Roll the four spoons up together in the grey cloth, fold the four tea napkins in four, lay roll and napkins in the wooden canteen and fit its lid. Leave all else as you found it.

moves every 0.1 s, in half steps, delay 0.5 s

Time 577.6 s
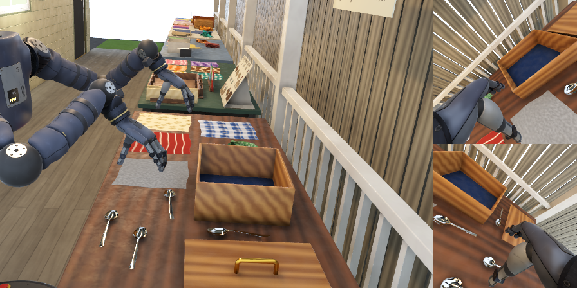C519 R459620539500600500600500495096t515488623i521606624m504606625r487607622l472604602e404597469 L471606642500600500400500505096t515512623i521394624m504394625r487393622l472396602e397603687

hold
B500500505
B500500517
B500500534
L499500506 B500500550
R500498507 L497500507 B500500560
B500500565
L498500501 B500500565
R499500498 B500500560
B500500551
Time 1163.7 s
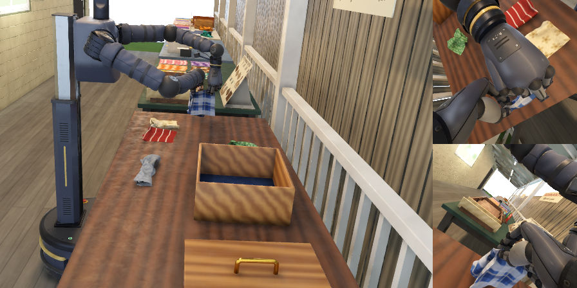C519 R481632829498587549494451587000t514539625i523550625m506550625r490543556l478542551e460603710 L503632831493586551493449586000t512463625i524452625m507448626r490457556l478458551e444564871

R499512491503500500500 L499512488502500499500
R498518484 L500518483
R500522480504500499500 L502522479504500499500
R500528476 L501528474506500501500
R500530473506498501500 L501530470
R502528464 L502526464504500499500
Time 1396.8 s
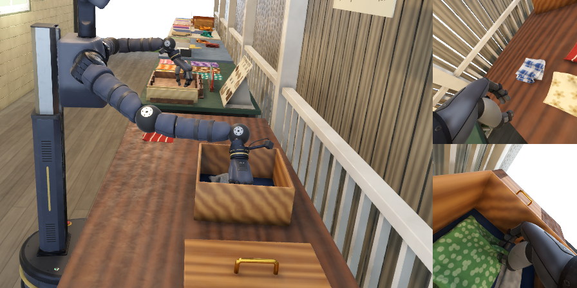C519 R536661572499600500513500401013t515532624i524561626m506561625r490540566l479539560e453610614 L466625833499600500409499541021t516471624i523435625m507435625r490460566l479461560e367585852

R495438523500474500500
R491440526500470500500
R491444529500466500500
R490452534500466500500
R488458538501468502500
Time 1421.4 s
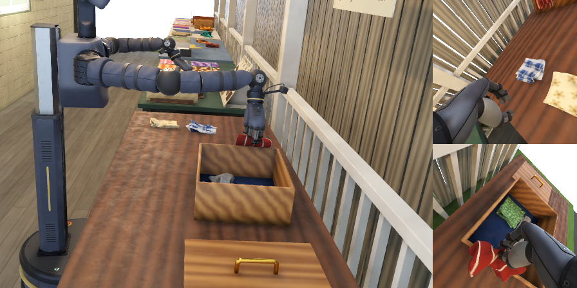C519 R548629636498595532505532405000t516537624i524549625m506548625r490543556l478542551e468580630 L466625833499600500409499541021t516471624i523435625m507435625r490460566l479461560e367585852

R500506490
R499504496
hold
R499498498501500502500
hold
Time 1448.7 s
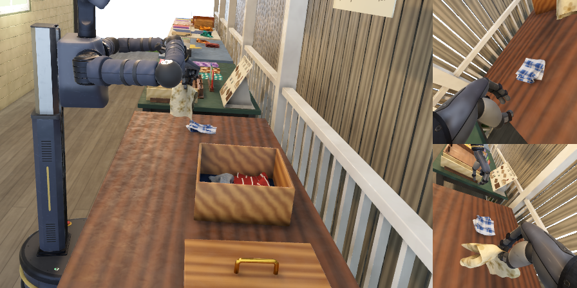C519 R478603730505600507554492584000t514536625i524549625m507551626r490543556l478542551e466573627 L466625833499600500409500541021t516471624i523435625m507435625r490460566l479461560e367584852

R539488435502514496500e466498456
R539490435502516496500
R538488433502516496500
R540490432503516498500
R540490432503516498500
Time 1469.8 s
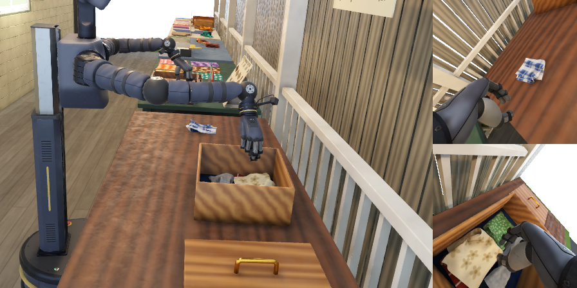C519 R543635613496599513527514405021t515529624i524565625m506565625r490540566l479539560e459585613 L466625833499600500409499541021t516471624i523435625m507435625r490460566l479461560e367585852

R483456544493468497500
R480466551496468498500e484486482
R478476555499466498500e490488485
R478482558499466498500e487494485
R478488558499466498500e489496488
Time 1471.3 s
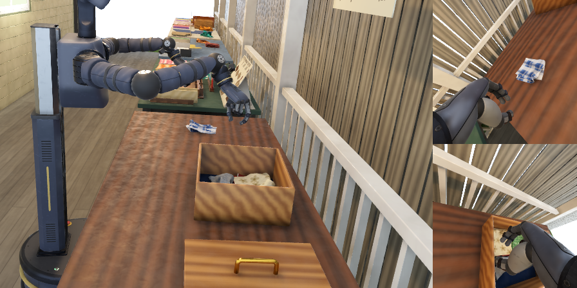C519 R529614650498600501589502455032t515523624i524571625m506570625r490540566l479539560e451579603 L466625833499600500409499541021t516471624i523435625m507435625r490460566l479461560e367585852

R477496561502466499500
R478498562502466499500
R478500562500466500500
R478504562500466500500
R479508564502466499500
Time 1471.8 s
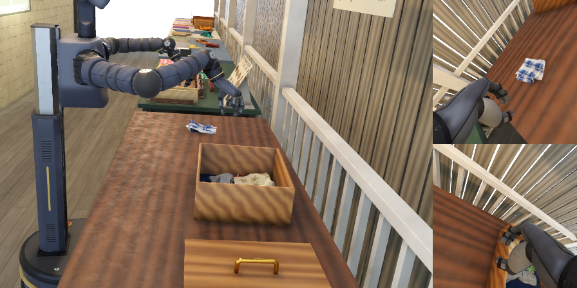C519 R522612667499600500599501486032t515523624i524571625m506570625r490540566l479539560e452578604 L466625833499600500409499541021t516471624i523435625m507435625r490460566l479461560e367585852

R482510564502466499500e515502521
R483514566502466499500e517504524
R483516566502466499500e517508524
R483518569502466499500e521510529
R483518569500466500500e521508532
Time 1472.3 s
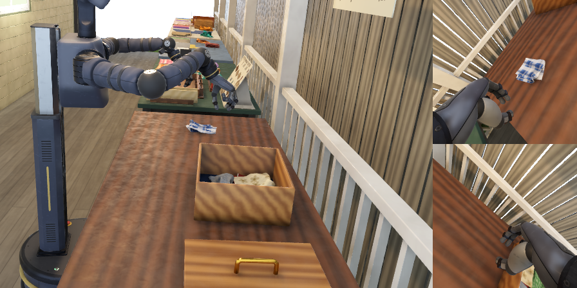C519 R517612682500600500599501516032t515523624i524571625m506570625r490540566l479539560e455579608 L466625833499600500409499541021t516471624i523435625m507435625r490460566l479461560e367585852

R485518568500466500500
R485518568502466499500
R483520569503466500500
R485518568502468499500
R483518566502468499500
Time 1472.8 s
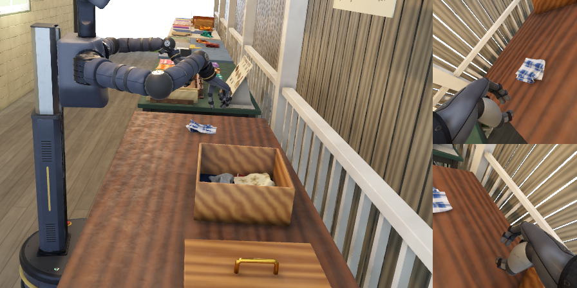C519 R512617703501600500586499550032t515523624i524571625m506570625r490540566l479539560e460581615 L466625833499600500409499541021t516471624i523435625m507435625r490460566l479461560e367585852

R482518567502466499500
R485516568502466499500e515508546
R485518568502466499500e516508553
R485518568502466499500e515512558
R483522569501466502500
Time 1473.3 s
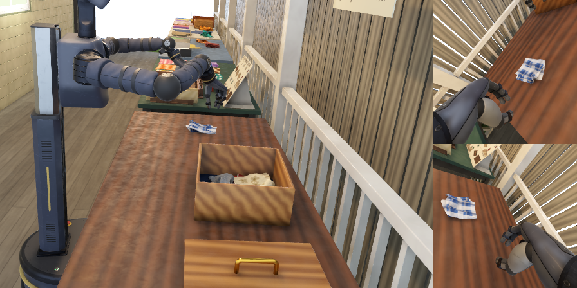C519 R507622722501600501566499576032t515523624i524571625m506570625r490540566l479539560e466584626 L466625833499600500409499541021t516471624i523435625m507435625r490460566l479461560e367585852

R483526569501466502500
R484534570502466499500
R487542571502468499500
R488552565502474499500
R492560557502478499500
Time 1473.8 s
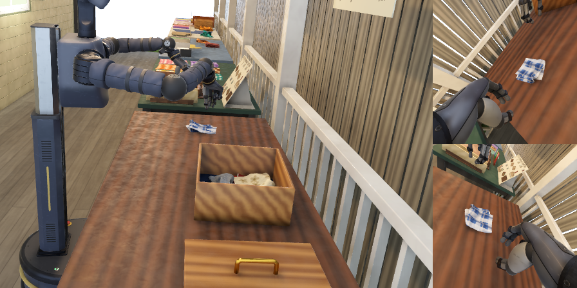C519 R503627742501600502537498593032t515523624i524571625m506570625r490540566l479539560e470587640 L466625833499600500409499541021t516471624i523435625m507435625r490460566l479461560e367585852

R494560546502482499500
R495552538500488500500
R497544530500490500500e491516536
R497536524502492499500
R497526517502494499500
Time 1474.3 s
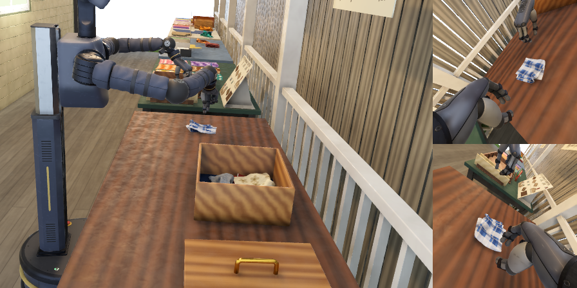C519 R499639761500600503508497600032t515523624i524571625m506570625r490540566l479539560e472595660 L466625833499600500409499541021t516471624i523435625m507435625r490460566l479461560e367585852

R498518511
R501510504
hold
R500500500
hold
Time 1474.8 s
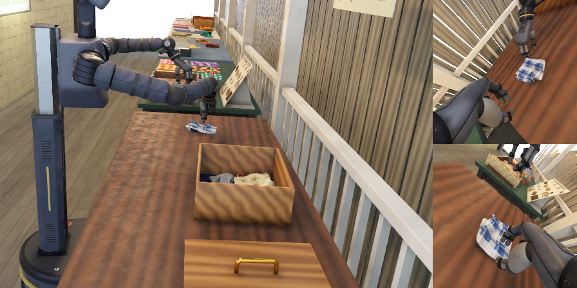C519 R498651770499600503498497600032t515523624i524571625m506570625r490540566l479539560e469602672 L466625833499600500409499541021t516471624i523435625m507435625r490460566l479461560e367585852

R500502500
R500510500
R500520500
R501528502
R501532502499500498500
R500534500
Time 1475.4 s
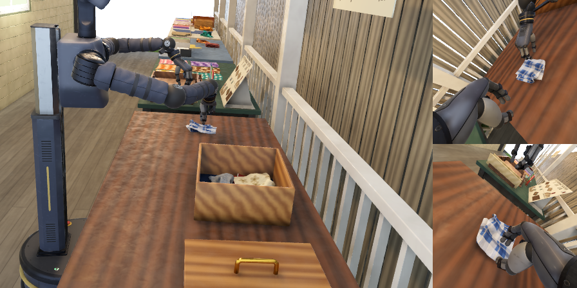C519 R498654771500600503497497600032t515523624i524571625m506570625r490540566l479539560e468603674 L466625833499600500409499541021t516471624i523435625m507435625r490460566l479461560e367585852

R500532500500502500500
R500526500
R500518500
R500508500
hold
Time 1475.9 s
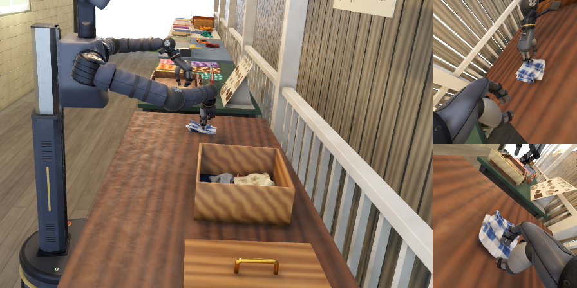C519 R498661771500600503497497600032t515523624i524571625m506570625r490540566l479539560e467606675 L466625833499600500409499541021t516471624i523435625m507435625r490460566l479461560e367585852

hold
hold
R500502500i499500501
hold
R500504500
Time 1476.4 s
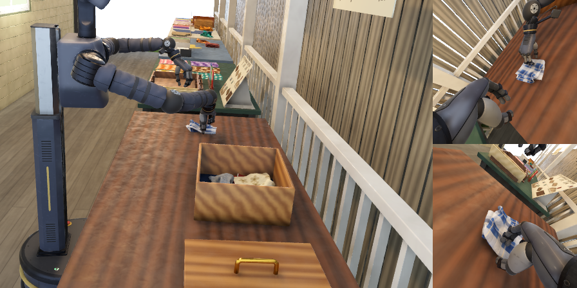C519 R498666772500600503497497600032t515523624i524571625m506570625r490540566l479539560e466610676 L466625833499600500409499541021t516471624i523435625m507435625r490460566l479461560e367585852

hold
R500502500
R500502500i501500499
R499504498
hold
R500504500
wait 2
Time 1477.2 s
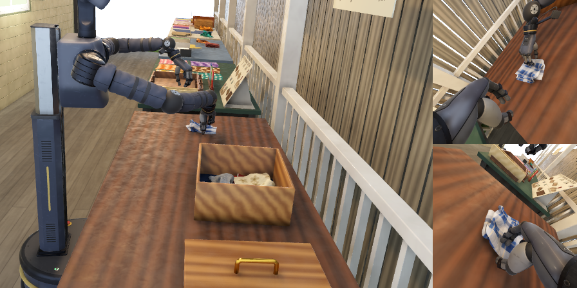C519 R498667772500600503497497600032t515523624i523570626m506570625r490540566l479539560e465610677 L466625833499600500409499541021t516471624i523435625m507435625r490460566l479461560e367585852

hold
Rt500504500i500497500m500495500
hold
Ri500497500m500495500
Rt500504500i500497500m500495500
R499506498t500504500i500497500m500495500
Rt500504500i500497500m500495500
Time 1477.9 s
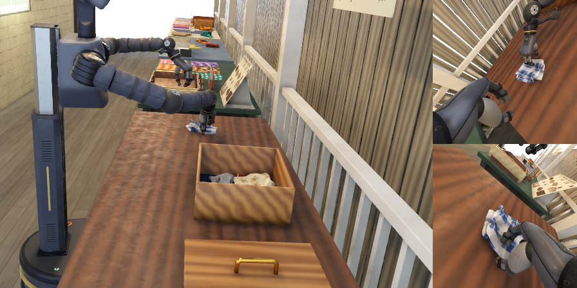C519 R498667772500600503497497600032t515523624i524570625m506570625r490540566l479539560e465610677 L466625833499600500409500541021t516471624i523435625m507435625r490460566l479461560e367585852

Rt500505500i500497500m500495500
Rt500505500i500497501m500495500
Rt500506500i500497501m500495500
Rt500507500i500496500m500495500
R500506500t501507500i500494500m500494500
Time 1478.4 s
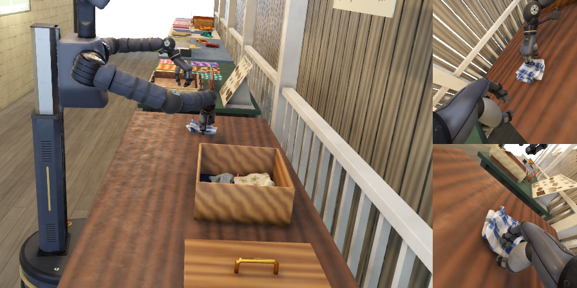C519 R498667772500600503497497600022t515527624i524565625m506562625r490540566l479539560e465610677 L466625833499600500409500541021t516471624i523435625m507435625r490460566l479461560e367585852

Rt501507500i500494500m500494500
Rt501509499i500494500m500494500
Rt501504498i500493499m499498499
Rt500504498i500493499
Ri500494500
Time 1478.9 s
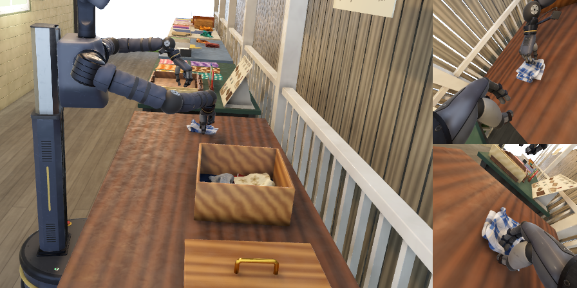C519 R498667772500600503497497600013t514531625i524561626m507556626r490540566l479539560e465610677 L466625833499600500409500541021t516471624i523435625m507435625r490460566l479461560e367585852

R502506499i500495499
Rt501505499i499498500
R499508498t501511497i498497498m500496498r500500499l500500499
Rt502518495i497495498m500493497r500500497l500500497
Rt503522493i498493496m500492496l501500497
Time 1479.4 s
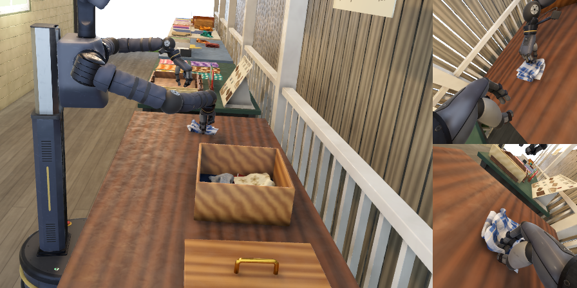C519 R498667772500600503497497600006t515532625i524552625m506553625r490540566l479539560e465610677 L466625833499600500409500541021t516471624i523435625m507435625r490460566l479461560e367585852

R502508499r500500497
Ri498492497r500500497l501501497
hold
Rr500500497
Rm499494497r500500497l500500498
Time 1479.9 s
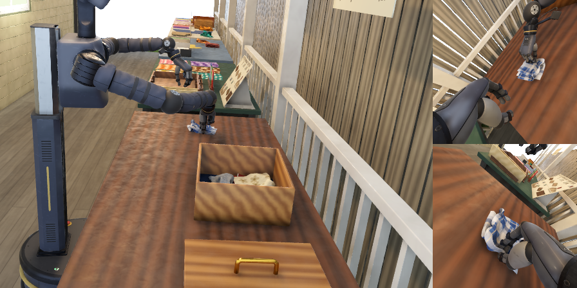C519 R498667772500600503497497600001t514534625i523550625m506551624r490540565l479539559e465610677 L466625833499600500409500541021t516471624i523435625m507435625r490460566l479461560e367585852

Rl500500498
Rr500501498l500500498
Rr500501498l500501498
hold
Rr499501499
Rl500501499
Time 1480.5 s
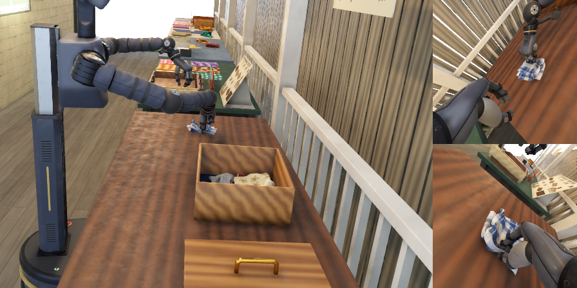C519 R498667772500600503497497600000t514535625i523549625m507550624r491540559l479540554e465610677 L466625833499600500409500541021t516471624i523435625m507435625r490460566l479461560e367585852

Rr499502499
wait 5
R500500500
R501492502
R502482503i498492497
R499470506
R499458508499502498500m499493497
R500452510t502519493
R498448514497500500500
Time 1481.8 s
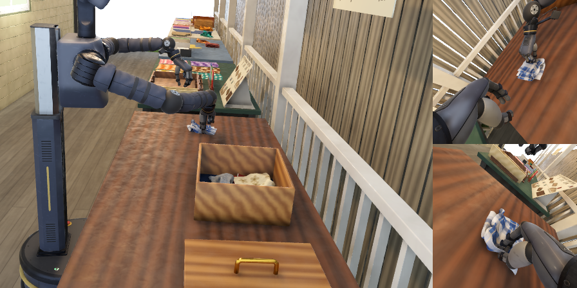C519 R498667772500600503497497600000t514536625i523549625m507550624r490542556l478542551e465610677 L466625833499600500409500541021t516471624i523435625m507435625r490460566l479461560e367585852

R498446514496500501500
R498446511496500501500
R497446507496502501500e507460510
R499446498496504501500
R502446489494504499500
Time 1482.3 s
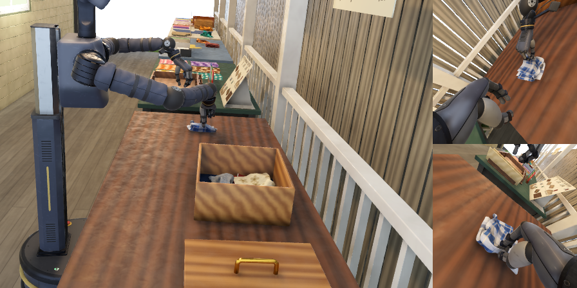C519 R498658774501600502498498600000t514536624i523549625m507550624r490542556l478542551e467606677 L466625833499600500409499541021t516471624i523435625m507435625r490460566l479461560e367585852

R503448480496504501500
R504450478496506501500
R503450476496506501500
R503452473497506500500
R503458476498506501500
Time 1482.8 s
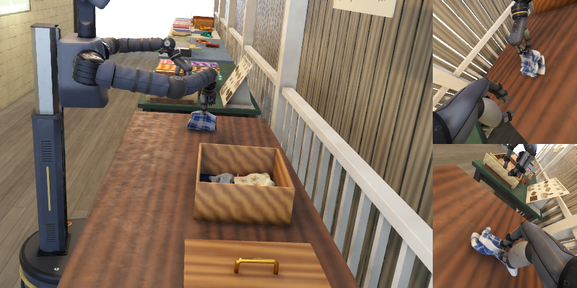C519 R498643776500600498500502600000t514536624i523549625m507550624r490542556l478542551e469596680 L466625833499600500409500541021t516471624i523435625m507435625r490460566l479461560e367585852

R503462480498506501500
R501470484497504500500
R501476487497502500500
R500486493
hold
